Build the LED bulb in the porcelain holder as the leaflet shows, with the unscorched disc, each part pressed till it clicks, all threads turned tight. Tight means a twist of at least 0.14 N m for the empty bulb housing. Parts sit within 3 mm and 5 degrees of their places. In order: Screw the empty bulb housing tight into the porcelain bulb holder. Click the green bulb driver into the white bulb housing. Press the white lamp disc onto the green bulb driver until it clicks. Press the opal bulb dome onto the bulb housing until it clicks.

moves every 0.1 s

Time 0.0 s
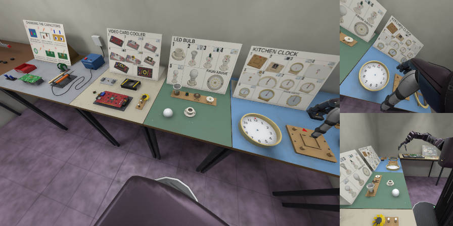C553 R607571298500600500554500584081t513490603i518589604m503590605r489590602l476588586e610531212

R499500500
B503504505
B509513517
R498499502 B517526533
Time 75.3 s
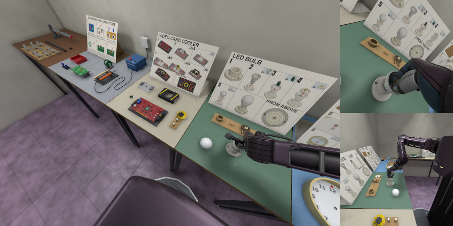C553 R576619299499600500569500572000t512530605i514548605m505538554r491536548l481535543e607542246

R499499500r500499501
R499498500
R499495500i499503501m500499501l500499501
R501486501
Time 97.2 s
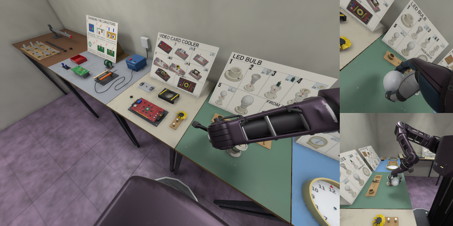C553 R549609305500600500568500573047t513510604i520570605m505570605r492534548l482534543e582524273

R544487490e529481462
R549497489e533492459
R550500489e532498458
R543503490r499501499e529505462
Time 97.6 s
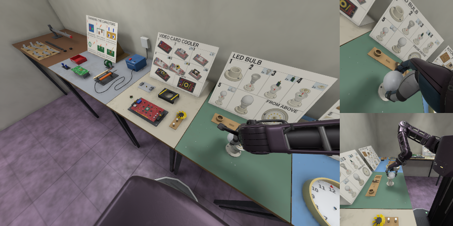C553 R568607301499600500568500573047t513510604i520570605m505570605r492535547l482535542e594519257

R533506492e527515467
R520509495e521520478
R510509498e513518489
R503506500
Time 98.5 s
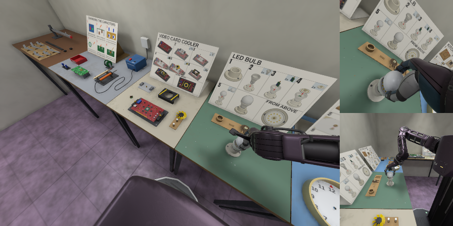C553 R576611299500600500569500573047t513510604i520570605m505570605r491536547l482535542e603527248

R496503499
R497505500
R499506500
R499506500
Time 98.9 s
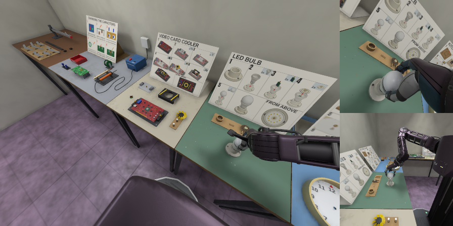C553 R575613299500600500569500572047t513510604i520570605m505570605r491536547l482535542e603528249

R499506499
R499505500
R499504500
R499500500
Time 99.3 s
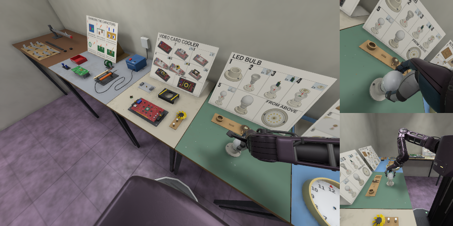C553 R575615299500600500569500572047t513510604i520569605m505569605r491536547l482535542e603530250

R499499500
hold
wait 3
Rt502514499i500494500m499492500
Rt501506500i500497500m500497500
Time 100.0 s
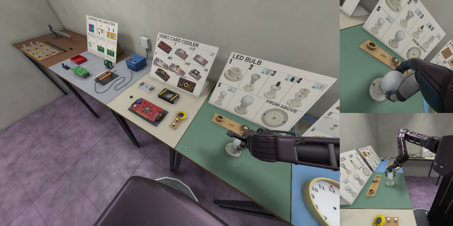C553 R575614299500600500569500572047t513510604i520569605m505569605r491536547l482535542e603530250

Rt500499500i500501500m500501500
Rt499498500i500503500m500503500
Rt499497500i500503500m500503500
Rt500498500
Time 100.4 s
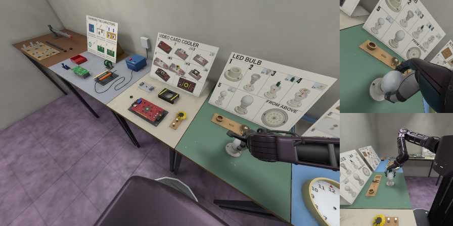C553 R575614299500600500569500572053t513507604i520572605m505572605r491536547l482535542e603530250

hold
R499499500t500499500r500500503l500499503
R499498500r500499503
R499493500r500498506l501498505
R500486500r500500504l500499502
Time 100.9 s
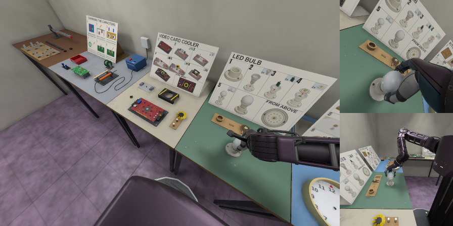C553 R575614299500600500569500572055t513505604i520573605m505573605r491534550l482534545e603529249

R500482500r500500503l501498503
R499481499r500500502l501499502
R499484500r500500502l501499502
R499488500
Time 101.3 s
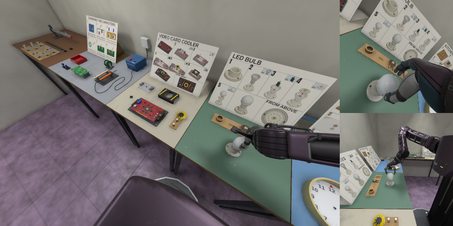C553 R576607299500600500569500572055t513505604i520573605m505573605r491534554l482532549e603524246

R499494500r500500501l500500501
hold
hold
Rt500503500i500497500m500498500l500501501
Rt500512500i500488500m500488500
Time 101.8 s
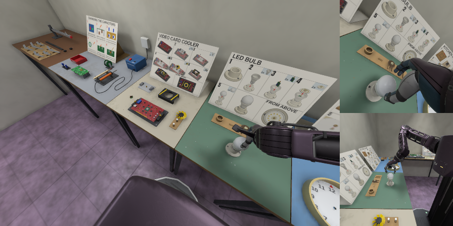C553 R576605299500600500569500572054t513505604i520572605m505573605r491534555l482532550e603523245

Rt500512500i500488500
Rt500511500i500488500m500488500
Rt500510500i500495500m500495500
Rt500503500i500495500m500495500
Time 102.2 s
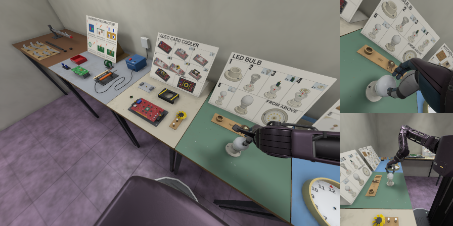C553 R576605299500600500569500572027t513519605i520558605m505559605r491534555l482533550e603523245

Rt500503500i500496500m500495500
Rt500502500i500498500m500498500
Rt501519494i499491497m500492496r500500499l500500499
Rt500503499i499498499m500498499r500500501
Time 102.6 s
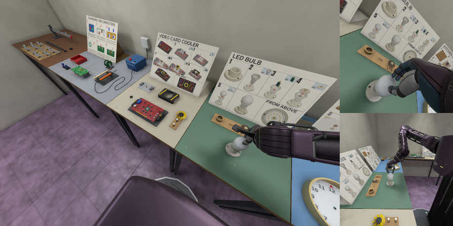C553 R576605299500600500569500572016t513525604i520554605m505554605r491534555l482533550e603523245

Rt501516495i499491498m500491497r500500499
Rt499492503i500504502m500503502r500500501l501500500
R499500500
hold
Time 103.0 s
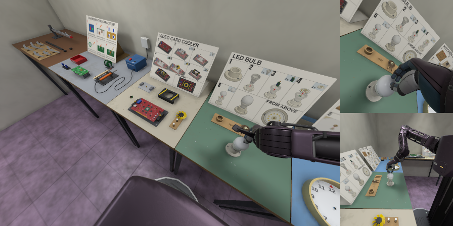C553 R576605299500600500569500572012t513528604i519552605m505553605r491534555l482533550e603523245

hold
R499500500
hold
R499503500
R498507500e499503505
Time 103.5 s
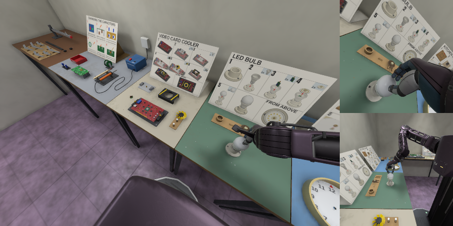C553 R576606299500600500569500572018t512524605i520554606m505554605r491534555l482533550e603524246

R498510500
R498511500
R499511499t501501499
R499511499m500497500
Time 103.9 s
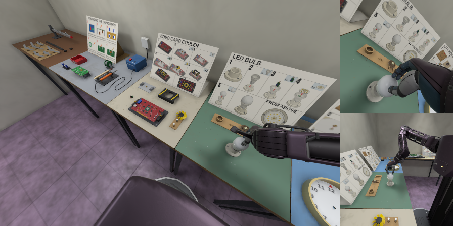C553 R576608299501600501569499572023t511521605i520556606m505559605r491534555l482533550e603525247

Rt502504499i500499499m500495500
Rt502508499i500496499m500496499
Rt502512498i499493498m500494497r500500499l500500499
Rr500500498
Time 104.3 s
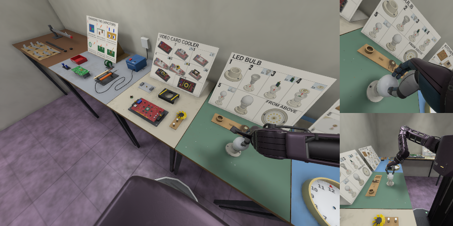C553 R576608299500600501569499572027t511520605i520557606m505561605r492534555l482533549e603525247

R499509499m500494498
R499510499l500500499
R500511499t502511498
hold
R499511499
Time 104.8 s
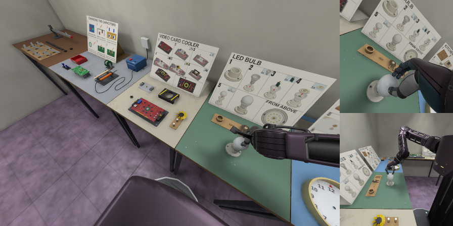C553 R576608299500600501569499572027t511520604i520558606m505561606r492534554l482533548e603526247

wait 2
R499506500t502509499i499494499m500494499
R499500500500500500500t501497502i500505502m500504501l500500501
R499491500t501479501i500520501m500519501r500500501
R498481499t501469498i501527499m500528499r500500502e497485492
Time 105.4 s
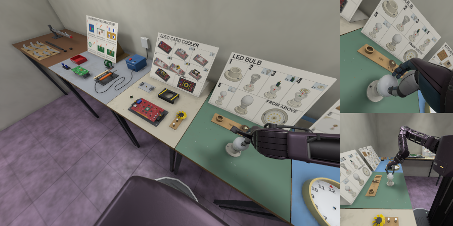C553 R576607299500600501569499572037t512516606i520564607m505567607r492534554l482533549e603525246

R495470495t501472497i500525497l500500501e495476487
R492464489t501485497e494473483
R489468485499500500500
R489475484t500499500
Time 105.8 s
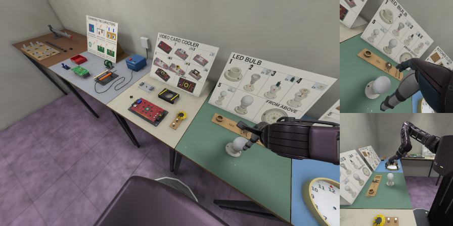C553 R573595295500600501569499572081t513490603i520589604m505589605r492534555l482533550e601515240

R491484487
R494490492
hold
hold
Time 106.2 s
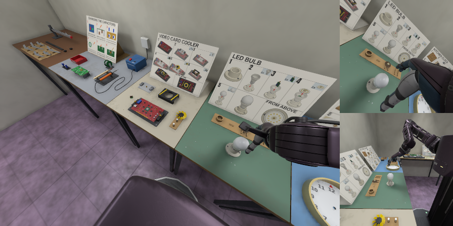C553 R571590292500600500569500572081t513489603i520589604m505589605r492534555l482533550e600512237

R499500500
hold
hold
hold
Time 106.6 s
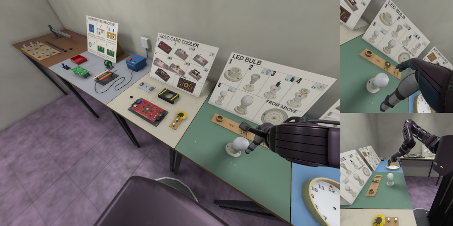C553 R571590291500600500569500572081t513490603i520589604m505589605r492534555l482533550e600512237

hold
hold
hold
